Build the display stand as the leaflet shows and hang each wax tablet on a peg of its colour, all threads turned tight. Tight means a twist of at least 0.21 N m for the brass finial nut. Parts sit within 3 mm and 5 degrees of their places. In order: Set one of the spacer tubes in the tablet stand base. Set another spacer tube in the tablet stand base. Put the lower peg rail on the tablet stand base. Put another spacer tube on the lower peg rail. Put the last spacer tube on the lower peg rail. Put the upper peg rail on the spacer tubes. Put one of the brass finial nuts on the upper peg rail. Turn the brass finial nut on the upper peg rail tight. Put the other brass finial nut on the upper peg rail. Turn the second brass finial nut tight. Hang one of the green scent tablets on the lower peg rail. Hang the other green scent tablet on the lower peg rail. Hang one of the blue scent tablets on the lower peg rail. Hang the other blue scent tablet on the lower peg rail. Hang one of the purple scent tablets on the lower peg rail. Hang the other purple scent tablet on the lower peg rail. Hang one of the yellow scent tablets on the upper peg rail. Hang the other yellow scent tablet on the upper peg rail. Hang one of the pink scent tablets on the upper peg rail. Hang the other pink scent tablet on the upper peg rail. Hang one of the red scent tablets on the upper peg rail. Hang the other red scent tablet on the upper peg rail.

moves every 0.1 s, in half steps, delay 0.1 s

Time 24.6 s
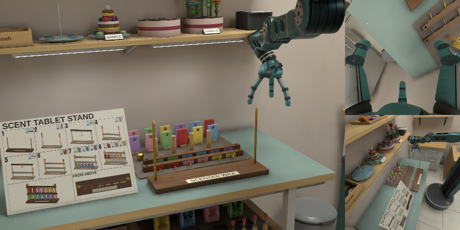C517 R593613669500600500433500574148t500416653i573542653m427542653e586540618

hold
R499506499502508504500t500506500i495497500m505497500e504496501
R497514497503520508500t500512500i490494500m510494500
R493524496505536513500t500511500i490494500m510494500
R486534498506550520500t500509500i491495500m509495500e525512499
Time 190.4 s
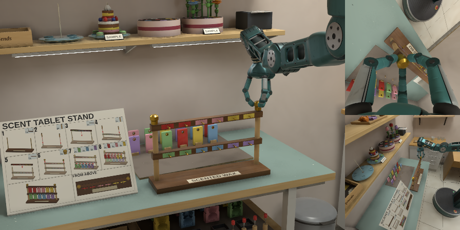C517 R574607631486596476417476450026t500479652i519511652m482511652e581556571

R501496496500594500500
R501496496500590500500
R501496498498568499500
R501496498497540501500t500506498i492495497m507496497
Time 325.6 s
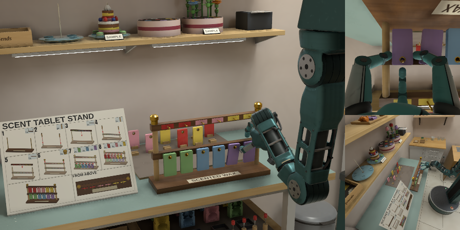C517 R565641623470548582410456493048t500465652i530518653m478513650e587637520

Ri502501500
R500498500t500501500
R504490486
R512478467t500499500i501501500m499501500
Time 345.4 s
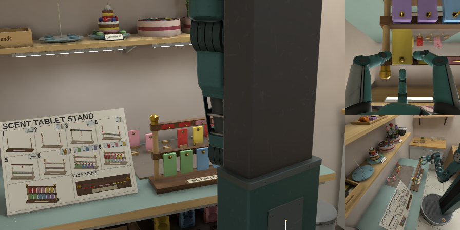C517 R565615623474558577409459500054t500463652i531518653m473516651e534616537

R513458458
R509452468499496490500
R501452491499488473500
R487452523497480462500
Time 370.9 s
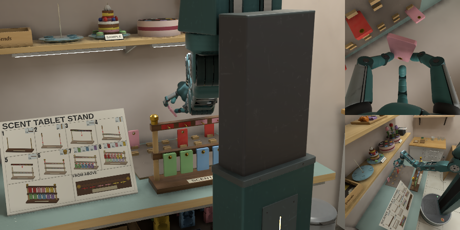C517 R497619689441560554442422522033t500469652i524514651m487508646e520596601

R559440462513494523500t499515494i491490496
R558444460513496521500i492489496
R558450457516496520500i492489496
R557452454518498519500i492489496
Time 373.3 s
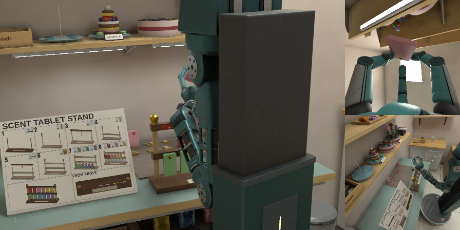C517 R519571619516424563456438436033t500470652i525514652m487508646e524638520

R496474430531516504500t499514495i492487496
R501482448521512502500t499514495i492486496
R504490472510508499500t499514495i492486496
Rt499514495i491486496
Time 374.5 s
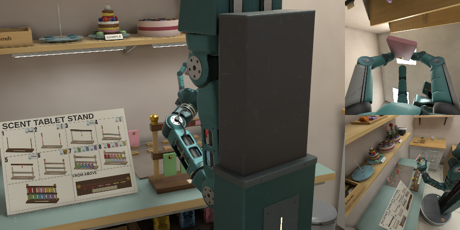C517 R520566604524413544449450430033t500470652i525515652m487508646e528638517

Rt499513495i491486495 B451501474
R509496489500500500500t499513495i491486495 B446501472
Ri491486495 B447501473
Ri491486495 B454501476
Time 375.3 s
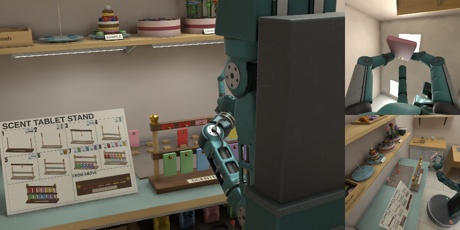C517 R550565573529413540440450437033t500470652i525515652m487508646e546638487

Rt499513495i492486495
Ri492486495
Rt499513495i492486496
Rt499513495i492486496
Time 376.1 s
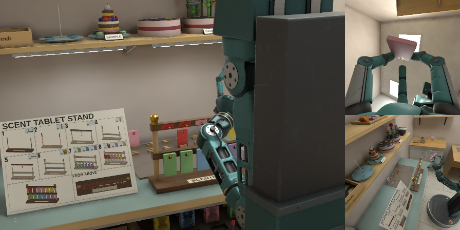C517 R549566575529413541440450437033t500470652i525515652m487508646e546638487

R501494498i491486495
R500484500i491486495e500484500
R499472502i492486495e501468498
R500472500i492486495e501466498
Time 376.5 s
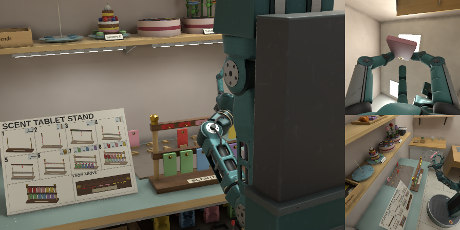C517 R549563575529413541440450437033t500470652i525515652m487508646e546637488

R501482498t499513495i492486496e501480498
Rt499513495i492486496
Rt499513495i492486496
R499500502i491486495
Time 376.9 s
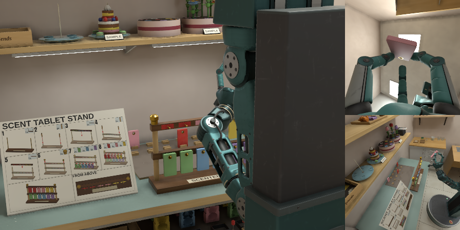C517 R549560575529413541440450437033t500470652i525515652m487508646e546632487

Rt499514494i491486495
R500500500i491486495
R498514504496502498500t499513495i491486495
R495534511490504493500t499513495i491486495
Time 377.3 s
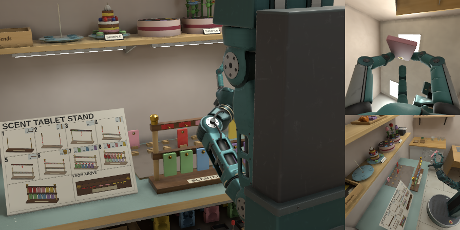C517 R549560575529413541440450437033t500470652i525515652m487508646e546632487

R489558522484506488500t499513495i491486495
R487578527479510483500t499513495i491486495
R485588530477510480500t499513495i491486495
R484590532476510477500t499513495i491486495
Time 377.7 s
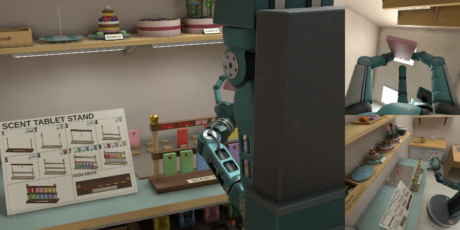C517 R546575580523417551431449448033t500470652i525515652m487508646e548632484

R484590532476510477500t499513495i491486495
R486590533477508480500t499513495i491486495
R486590533477506480500t499513495i491486495
R486590533476504477500t499513495i491486495
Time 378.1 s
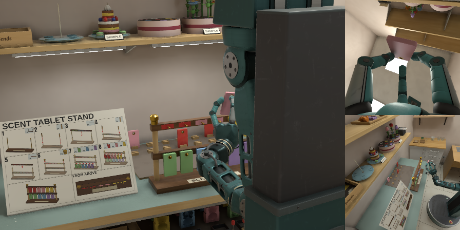C517 R542595588513424564420454461033t500470652i525515652m487508646e548631484

R485588535476502477500t499513495i491486495
R484584541476500477500t499513495i491486495
R484568541478498480500t499513495i491486495
R487546540483498485500t499513495i491486495
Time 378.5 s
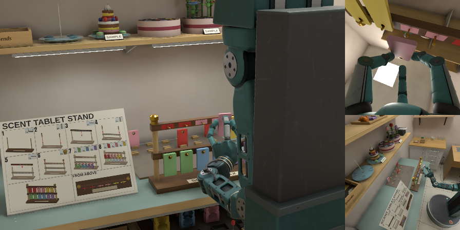C517 R539614596501435576412463469033t500470652i525515652m487508646e546632486

R490524529489498490500t499513495i491486495
R496508512t499513495i491486495
Rt499513495i491486495
Rt499513495i491486495
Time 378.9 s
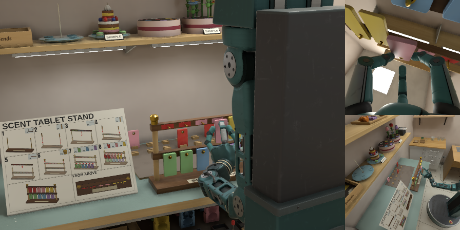C517 R537619601497440580411466471033t500470652i525515652m487508646e544632489

Rt499513495i491486495
Rt499513495i491486495
Rt499513495i491486495
Rt499513495i491486495
Rt499513495i491486495
R498500499t499513495i491486495
Rt499513495i491486495
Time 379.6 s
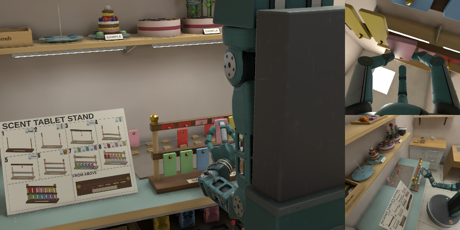C517 R537619601497440580411466471033t500470652i525515652m487508646e544632489

R500500500t499513495i491486495
R502500501500498500500t499513495i491486495
R502500505504494502500t499513495i491486495
R502502514506492505500t499513495i491486495
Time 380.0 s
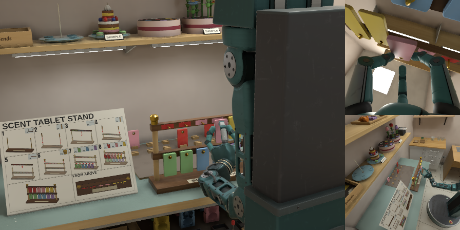C517 R537619601496440580411466470033t500470652i525515652m487508646e544632489

R497504523t499513495i491486495
R494502526t499513495i491486495
R491502522t499513495i491486495
R493504514500500500500t499513495i491486495
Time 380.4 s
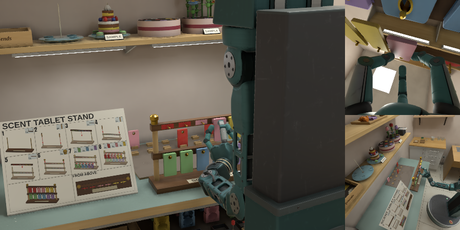C517 R536619606495438578413465466033t500470652i525515652m487508646e543633493

R496502507t499513495i491486495
R499500502t499513495i491486495
Rt499513495i492486495
Rt499513495i492486495
Rt499513495i492486495
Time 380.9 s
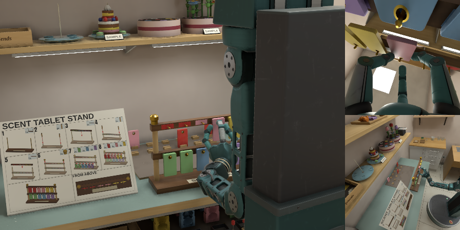C517 R535619607495438578413465466033t500470652i525515652m487508646e542633495

Rt499513495i492486495
Rt499509496i493492497
Rt500503499i498497499
Rt500499500i501500500m499500500
Rt500499500i501501500m499501500
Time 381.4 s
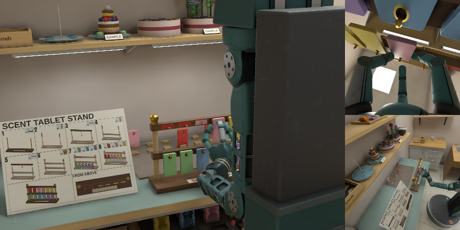C517 R535619607495438578413465466034t500469652i526515652m487508646e542633495

Rt500498500i502501500m498501500
Rt500498500i502501500m497502500
Rt500494500i506503500m490506502
Rm486508504
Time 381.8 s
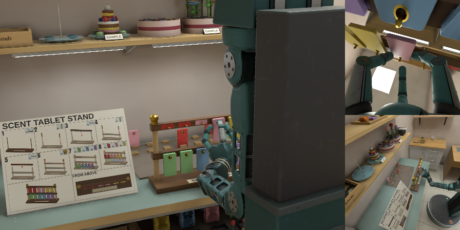C517 R535619607495438578413465466039t500467652i528516652m484509646e542633495

Rm486508505
Rt500498501m490506504
R500504496i501501501
R501516480m497502501
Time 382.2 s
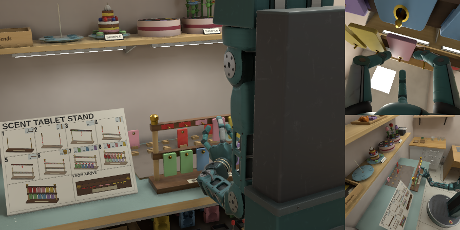C517 R535619607495438578413465466057t500462652i532519652m470518652e542633495

R502526465t500498500i502501501m496502501
R504528455502500501500i502501500
R508522453504500506500
R511498461508502515500
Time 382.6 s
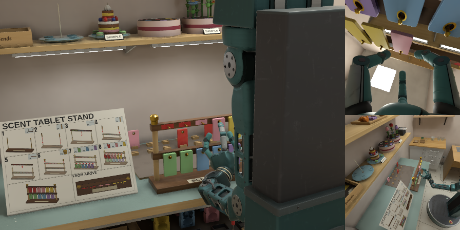C517 R536625599495437578413464466063t500460653i534520653m466520653e544633491

R513468473515504523500
R519430485523506531500
R524402492527508536500
R529384496530506539500
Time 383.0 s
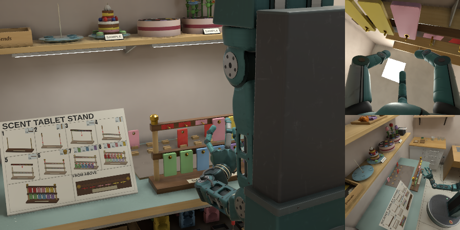C517 R540614594511428569420452463064t500460653i535520653m466520653e545632488

R532374498532502540500
R532374498532500538500
R531374500535500537500
R530374499536500536500
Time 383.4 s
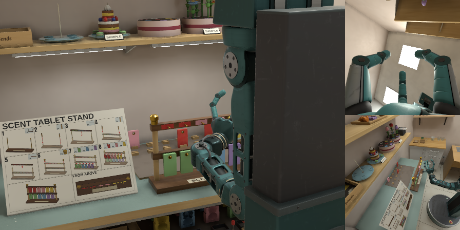C517 R548587593535421550436441451064t500460653i535520653m466520653e543633494

R530374499537500534500
R530378499536498531500
R528388498533498528500
R521414497525498521500
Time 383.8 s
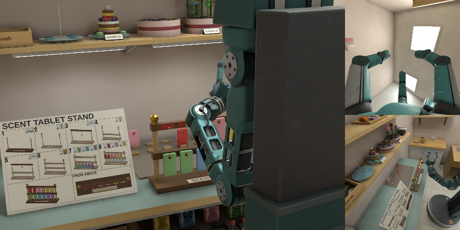C517 R555560592555421529451442435064t500460653i535520653m466520653e536632510

R514444498516500512500
R507474499
R502494501502500501500
R500500500
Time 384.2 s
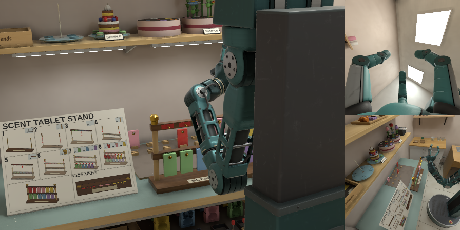C517 R558550591561424521456445429064t500460653i535520653m466520653e532629522

hold
B502500499
B510500495
B525500488
B539499482
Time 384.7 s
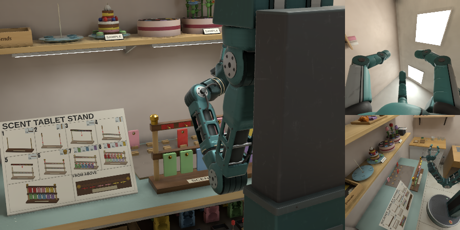C517 R558549592562424520456446429064t500460653i535520653m466520653e532629523

B549499478
B554499476
B552499477
B542499479
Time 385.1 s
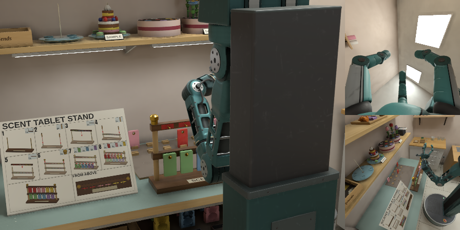C517 R558550611563424516451445432064t500460653i535520653m466520653e527629542

B529500486
B513500494
hold
hold
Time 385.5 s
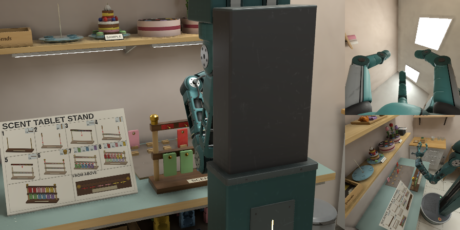C517 R558550623563424514448445434064t500460653i535520653m466520653e524629556

hold
hold
hold
hold
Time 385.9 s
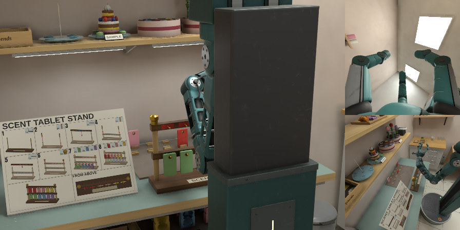C517 R558549621563424513448445434064t500460653i535520653m466520653e524629555

hold
hold
hold
R490506509497490508500
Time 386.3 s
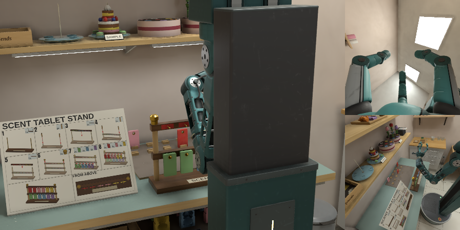C517 R558550621563424513448445434064t500460653i535520653m466520653e524629555

R478512520494480517500
R465518528488466530500
R453526537484454541500
R444534544483446547500
